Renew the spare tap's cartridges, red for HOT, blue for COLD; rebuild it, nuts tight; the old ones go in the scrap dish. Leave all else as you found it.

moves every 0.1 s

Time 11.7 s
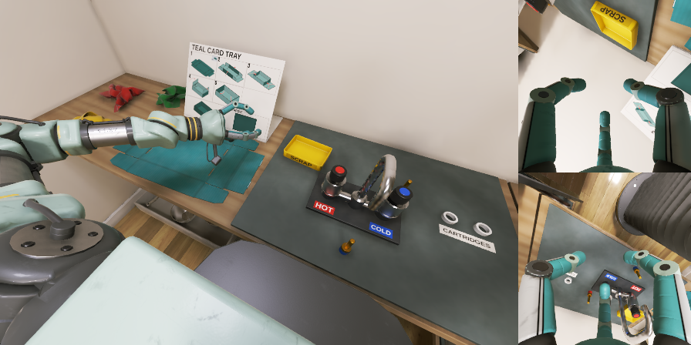C550 R599574256500600500410500544062t500461646i534520647m466520647e644541210 L496594372587528541461589522062t500539646i534481646m466481646e385563314 E527550

L539506480492507512500
L540501476492509511500
L539499473493511512500e529497530
L535499470494512512500e530492529
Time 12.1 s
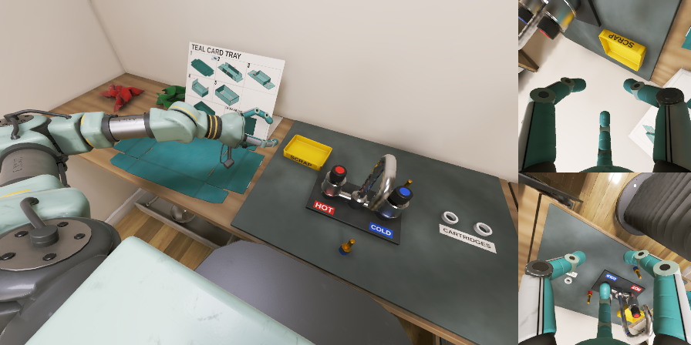C550 R599574256500600500410500544062t500461646i534520647m466520647e644541210 L509596364585543530451585518062t500539646i534481646m466481646e393565323 E527550

L531498468496514513500e531488528
L527498467497514515500e529487526
L522497465499515516500e531482525
L517497465500515516500e528479522
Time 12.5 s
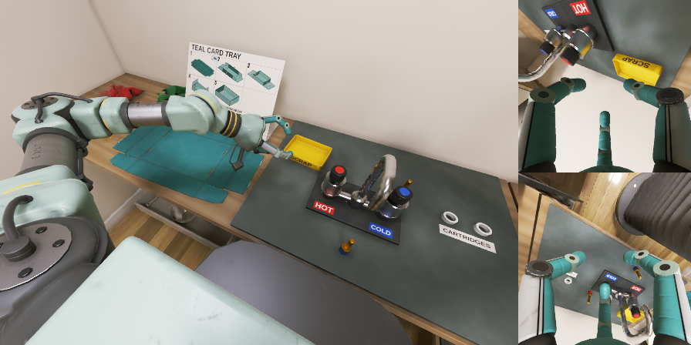C550 R599574256500600500410500544062t500461646i534520647m466520647e644541210 L519596353581557515441577523062t500539646i534481646m466481646e402561331 E527550

L512497466500516516500e528477520
L508497468501516517500e528475519
L503497469502516518500e527475517
L499497471503515518500e526472514
